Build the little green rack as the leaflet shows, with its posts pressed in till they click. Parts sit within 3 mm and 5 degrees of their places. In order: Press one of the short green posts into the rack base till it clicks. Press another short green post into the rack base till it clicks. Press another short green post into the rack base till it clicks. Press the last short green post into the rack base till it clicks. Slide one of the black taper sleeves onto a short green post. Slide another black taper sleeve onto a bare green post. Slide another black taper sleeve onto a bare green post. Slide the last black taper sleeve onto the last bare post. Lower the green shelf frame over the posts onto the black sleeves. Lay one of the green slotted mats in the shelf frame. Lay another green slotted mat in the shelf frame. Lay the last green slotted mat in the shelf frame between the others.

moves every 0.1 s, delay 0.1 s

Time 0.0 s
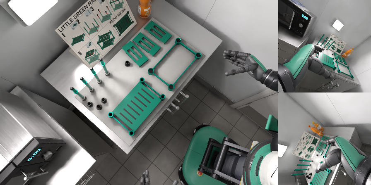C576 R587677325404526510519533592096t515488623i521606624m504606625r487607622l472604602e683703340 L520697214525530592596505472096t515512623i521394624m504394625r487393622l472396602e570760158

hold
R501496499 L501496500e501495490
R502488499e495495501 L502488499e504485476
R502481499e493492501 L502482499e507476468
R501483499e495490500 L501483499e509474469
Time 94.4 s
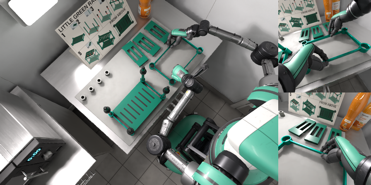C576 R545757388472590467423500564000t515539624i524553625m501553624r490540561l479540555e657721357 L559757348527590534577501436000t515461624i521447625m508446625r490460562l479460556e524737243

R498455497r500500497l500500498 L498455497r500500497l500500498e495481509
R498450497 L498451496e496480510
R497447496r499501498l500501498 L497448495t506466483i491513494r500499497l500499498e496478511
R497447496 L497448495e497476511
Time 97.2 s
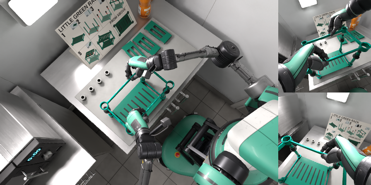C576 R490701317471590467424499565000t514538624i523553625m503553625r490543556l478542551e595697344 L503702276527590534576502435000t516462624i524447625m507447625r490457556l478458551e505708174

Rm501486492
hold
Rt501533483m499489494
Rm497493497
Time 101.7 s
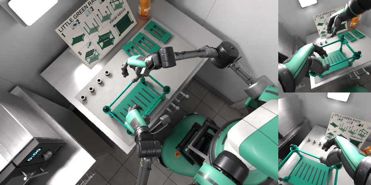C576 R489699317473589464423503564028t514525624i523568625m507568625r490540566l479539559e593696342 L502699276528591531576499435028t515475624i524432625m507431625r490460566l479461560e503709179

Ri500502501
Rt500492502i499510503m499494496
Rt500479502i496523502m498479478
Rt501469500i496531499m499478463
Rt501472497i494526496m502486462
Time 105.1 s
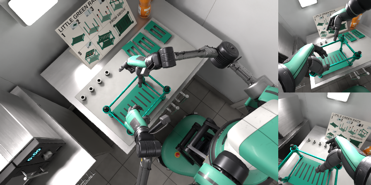C576 R489699317473589464423502564070t515488623i515604624m506544575r490540566l479539559e593696342 L502699276528591531576499435028t515475624i524432625m507431625r490460566l479461560e503709179

R488499515507492501500t500516501i500488500 L484498493506493497500
R484500521509489500500t500512500 L478498491508490496500
R481500525511487500500t500511500i500496498 L473498489511488495500e515494469
R482501526512486501500t500513500i500494499 L472498489512487494500
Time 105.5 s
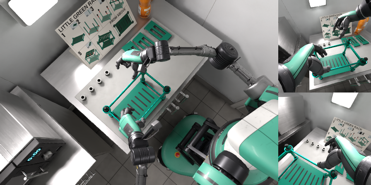C576 R483699324477593470416496553045t515507624i515590625m506544575r490540566l479539559e591695340 L494698273527586543583501445042t515481624i524425625m507424625r490460566l479461560e506709172

R487505525512486501500t500512500i500489500 L472497488512486494500
R493512523512486501500t500510500i500487500 L472497489511486495500
R500519522512486501500t500508500i500487500 L473497490511487495500
R505524521512486501500t500508500i500488500 L475498490510489495500
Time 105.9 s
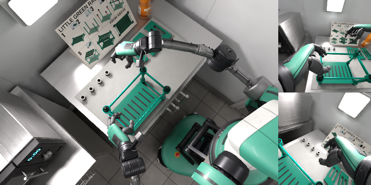C576 R479703335481597482406488533025t515521625i515577625m506544575r490540566l479539559e589693337 L482696269523575562593503462042t515482624i524425625m507424625r490460566l479461560e514704159

R508526520511486501500t500508500i500489500 L482499492507491496500
R508526519511486500500t501507498i501493499m500500499r500500499 L489499495505494498500
R508527520512486500500t500501500i499499500m500500499r499500500 L494500498
R508527520512486501500t500501500i500499500e512511511 L498499500501499500500
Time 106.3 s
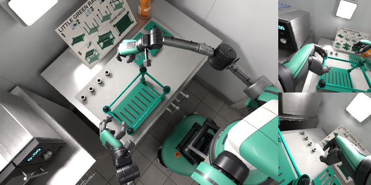C576 R481714344483598495402483510009t516530624i516565625m506543574r490540566l479539559e592699341 L475695266519567572596502473042t515482624i524425625m507424625r490460566l479461560e520698152

R508527520512486501500t501513496i501487496m500500499r500500499l500500499e511511510
R508526520511486500500t500501500i500499500m500500501r501500500l500500501
R508526519511485500500t500505499i500495499m501500500l501500500
R508526519512485500500t501513496i502488496m500500497r500501498l500500498
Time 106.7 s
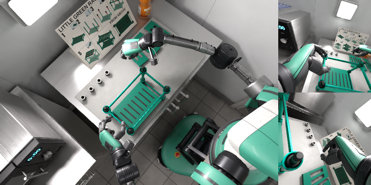C576 R485725353482598508402483487002t516535623i516560624m506543574r490540565l479539559e597705345 L475695266519567572596502474042t515482624i524425625m507424625r490460566l479461560e520698152

R509527520512486500500t500499500i500501500m500500501r500500501l501500500
R509527520512486500500t499491502i498508502l500500501
R509527519512486500500t499489503i498510503m500500502
R508526519512486501500
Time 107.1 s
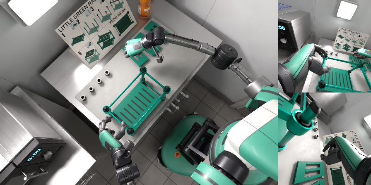C576 R488737361478595521408487464004t515533623i516561624m506543575r490540566l479539559e600710347 L475695266519567572596502473042t515482624i524425625m507424625r490460566l479461560e520698152

R508527520511485501500 L500500499
R508526520511485500500
R509526519511486500500
R508524517511488500500
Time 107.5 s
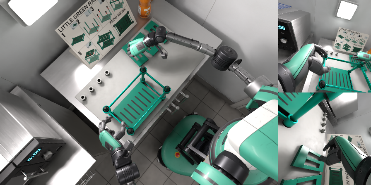C576 R491748370472591531418494443009t515530624i515564625m506543574r490540566l479539560e602715347 L475695266519567572596502473042t515482624i524425625m507424625r490460566l479461560e520697152

R506518513508491500500
R504511509505494500500
R502505504503497500500
R501501501501499500500
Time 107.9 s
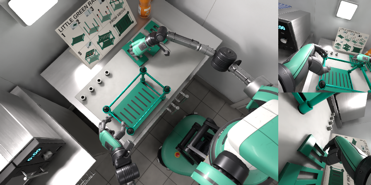C576 R493755376468587537425500434009t515530624i515564625m506543574r490540566l479539560e602717347 L475695266519567572596502473042t515482624i524425625m507424625r490460566l479461560e520697152

R500499499
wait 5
R500499500
hold
hold
hold
R499502500t500502500i500499500
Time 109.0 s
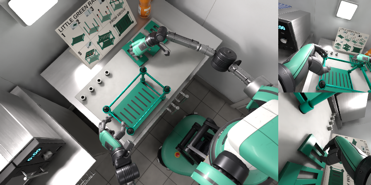C576 R493755376468587537425501433009t515530624i515564625m506543574r490540566l479539560e602717347 L475695266519567572596502473042t515482624i524425625m507424625r490460566l479461560e520697152

R499504500t501506499i501495499m500500499r500500499l500500499
R499508501t500502500i500499500m499500500l500499500
R499511502500499500500t500502500i500499500m499500500l501500500
R499512501t500505499i500496499m500500498r500500499l500500499
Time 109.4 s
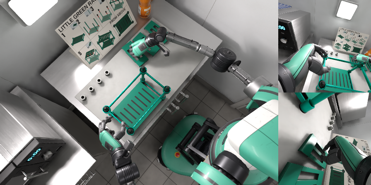C576 R493757376468587537425501433004t516533624i516561625m506543574r491540566l479539559e602718346 L475695266519567572596502473042t515482624i524425625m507424625r490460566l479461560e520697152

R500510501t500502500i500497500m501500500r500500501l500501500
R500507500i500498501m500500501l500500501
R500505500i499502500l500500501
R500503500t501505499i501497499m500500499r500500499l500500499
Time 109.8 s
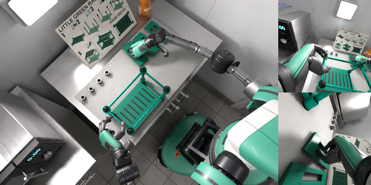C576 R492761376467587536426500433002t515534624i516559625m506543574r491540566l479539559e601719345 L475695266519567572596502473042t515482624i524425625m507424625r490460566l479461560e520697152

Rt501506498i501496498m500500497r500500497l500500497
Rt500505498i500497499
Rt500505498i500497499m500500497r500500497l501501497
Rt500503499i500498499m500500497r500500497
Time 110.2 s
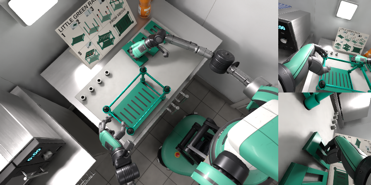C576 R492761376467587536426500433001t515535624i516559625m506544572r491540564l479539557e601720345 L475695266519567572596502473042t515482624i524425625m507424625r490460566l479461560e520697152

Rm500500497l500501498
R500499500m500500497r499501498
R500494500l500500499
R500487500
R500474498e502487506
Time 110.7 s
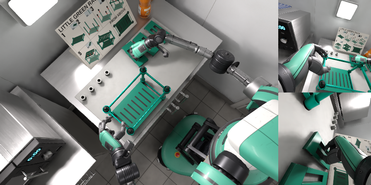C576 R492761376468587536426501433001t515535624i516559624m506544568r490541560l479540555e601719345 L475695266519567572596502473042t515482624i524425625m507424625r490460566l479461560e520697152

R501462495
R503451492500499500500r500501499
R503447489500498499500t501504499i501496499m500500499l500500499
R503445488500498499500t501505499i501495499m500501498r500501498l500501498
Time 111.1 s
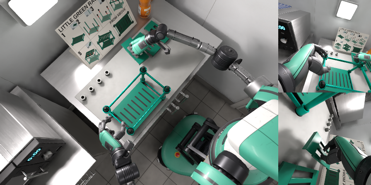C576 R493747374467587536426501432001t515535624i516559624m506544567r490541560l479540554e602713348 L475695266519567572596502473042t515482624i524425625m507424625r490460566l479461560e520697152

R503444487500498500500t501507498i501493498m500500497r500501498
R503444488t501508498i501493498m500500497r500501498l500501498
R503444488500498500500t501509497i501492497m500500498r500501498e496471499
R503444487
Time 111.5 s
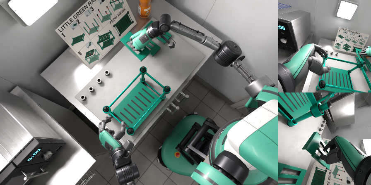C576 R494723369466587536428501431001t515536624i516559625m506544565r490542558l478541552e602704349 L475695266519567572596502473042t515482624i524425625m507424625r490460566l479461560e520697152

R504445486500498500500i501491497m500501499
R505454479
R507464471500498499500
R510479461500498499500
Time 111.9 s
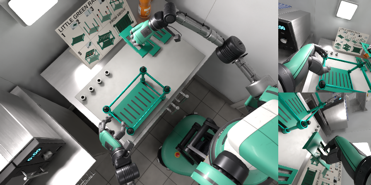C576 R496701362466587535430501429001t515536624i516559624m506545563r490543557l478542551e600693347 L475695266519567572596502473042t515482624i524425625m507424625r490460566l479461560e520697152

R512490452500498500500
R514498447499498500500e513505509
R514500445e509504506
R514504445500498500500e506505504
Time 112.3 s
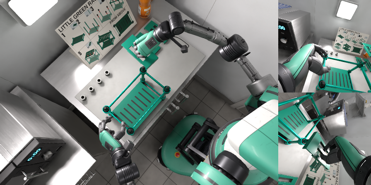C576 R500695343465587534432501427001t515536624i516559624m506545563r490543557l478542551e604693350 L475695266519567572596502473042t515482624i524425625m507424625r490460566l479461560e520697152

R514509447500498500500
R513518452499498499500
R511526458499498499500
R509530466t500507498i501493498r500500499
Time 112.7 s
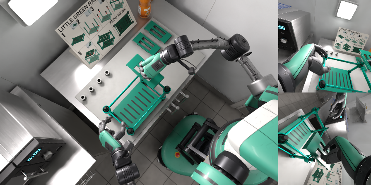C576 R506699321464587534434501425001t515536624i516559624m506545563r490543557l478542551e606696351 L475695266519567572596502473042t515482624i524425625m507424625r490460566l479461560e520697152

R507529475t500503499i501496499
R504521485499499500500t500502500i500497500m500499502r500500501l501500501
R502512494i500497499r500499502l501499502
R500505499m500499503r500499502
